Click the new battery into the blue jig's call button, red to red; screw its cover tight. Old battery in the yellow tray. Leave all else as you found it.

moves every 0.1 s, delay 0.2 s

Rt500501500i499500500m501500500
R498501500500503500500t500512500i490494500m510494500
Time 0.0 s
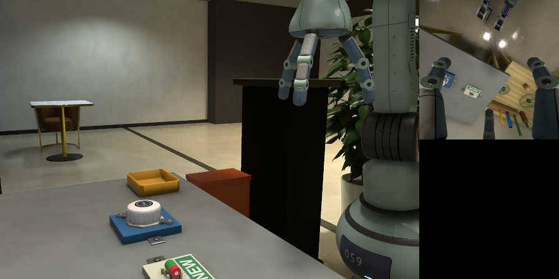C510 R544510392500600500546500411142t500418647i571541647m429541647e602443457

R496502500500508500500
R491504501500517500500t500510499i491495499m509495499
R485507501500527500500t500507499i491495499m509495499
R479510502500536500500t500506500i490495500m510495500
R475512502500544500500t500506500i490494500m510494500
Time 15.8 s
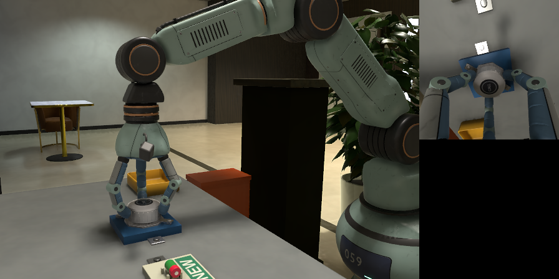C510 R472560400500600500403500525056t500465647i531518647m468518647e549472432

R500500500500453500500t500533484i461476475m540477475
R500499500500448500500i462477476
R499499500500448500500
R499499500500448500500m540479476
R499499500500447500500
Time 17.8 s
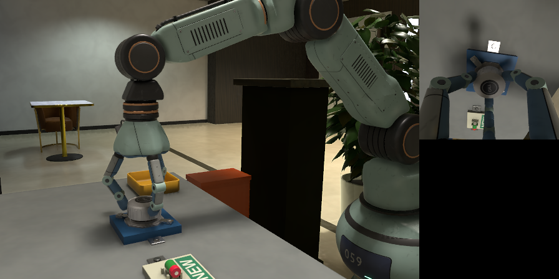C510 R472559400500600500599500513051t500468646i529517646m470517646e549472432

R500500500
hold
R500495500
R501490500
R505487503500501500500
R511487506500502500500
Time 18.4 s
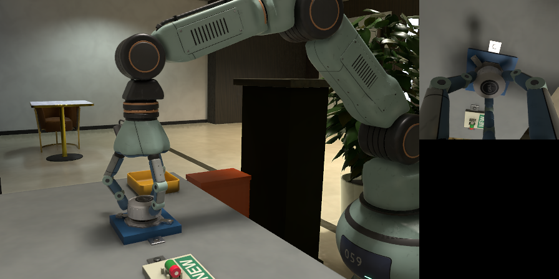C510 R472558400500600500599500515051t500468646i529517646m470517646e550472432

R523490513500503500500
R534496519500504500500
R541503522500505500500
R542510523500506499500
R534517519500505499500
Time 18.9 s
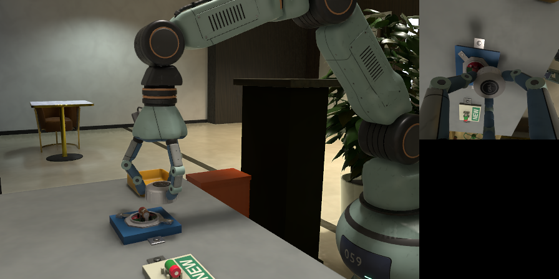C510 R481553405500600500599500510051t500468646i529517646m470517646e559463436

R525522514500503500500
R514521507501502500500
R506518503
R501512501500500499500
R500508500t500524490i469483484m532483484
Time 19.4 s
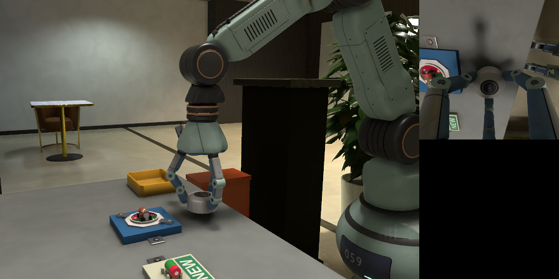C510 R498562414499600500600501502051t500468646i529517646m470517646e569455441

R500504500t500508498i489494497m512494497
Rt500499500i501500500m499500500
Rt500497500i502501500m498501500
Rt500496500i504502500m496502500
Rt500492500i506504500m494504500
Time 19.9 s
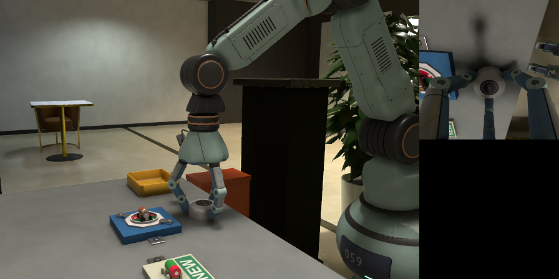C510 R498565414500600500600500502054t500466646i530518646m469517646e568456440

hold
Rm497502500
Rt500499501
Ri500500501
hold
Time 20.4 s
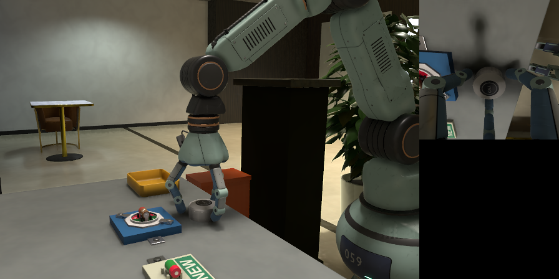C510 R498565414500600500600500502070t500458647i537522646m463521646e567456440

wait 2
R500496500t500492500i506503500m494504501
R500491500
R500485500t500494500m495503500
R500481500
R500483500
R500489500
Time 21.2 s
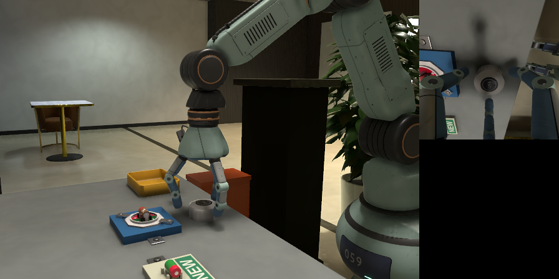C510 R498562414500600500600500502082t500451647i542524647m458525647e569455441

R500495500
hold
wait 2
Rt500498500i502501500m498501500
Rt500490502i509505502m492505502
Rt500482502i519511502m482510502
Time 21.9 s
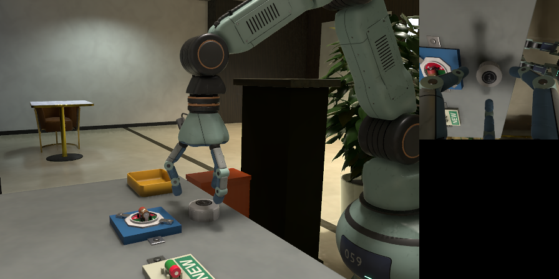C510 R498556414500600500600500502083t500450647i543525647m457525646e571454442

Rt500473500i524514500m477513500
Rt500480499i520511498m480511498
Rt500487498m488507498
Rt500493498
Rt500496499
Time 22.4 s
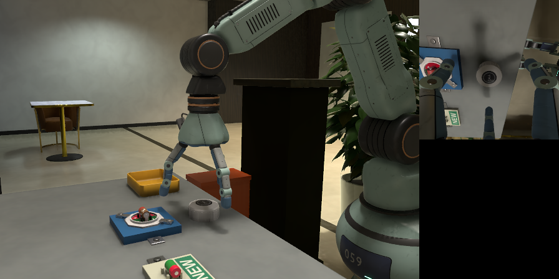C510 R498556414500600500600500502141t500422648i568539648m432539647e571454442

Rt500499500
R499500499t500513500i490495499m511494500
R496499498t500513500
R494499497t500511499i491495499m509495499
R494499496500501500500t500507499i491495499m509495499
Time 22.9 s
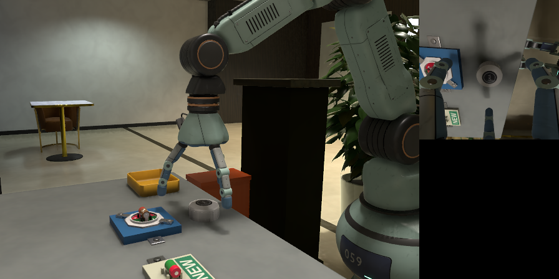C510 R498556413500600500600500502134t500425648i565537647m435538647e571454442

R494500496t500506500i490494500m510494500
R494500496t500505500i489494500m510494500
R494500496t500506500i489494500m511494500
R493500495t500507500i489494500m510494500
R493500496500501500500t500508500i489494500m510494500
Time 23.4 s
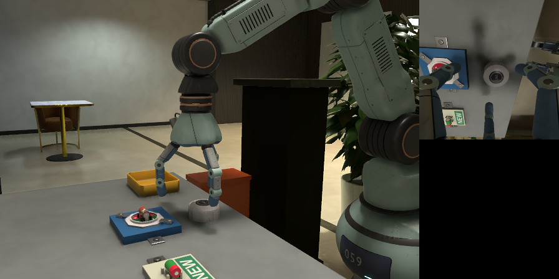C510 R495556411500600500600500501104t500437647i550529646m449529647e568456440

R494500496t500508500i489494496m510494496
R494500496t500509500i490494492m510494493
R494500496t500509500i488493487m512493487
R494500496500501501500t500510499i490494490m511494490
R494500496t500512493i491494494m510494493
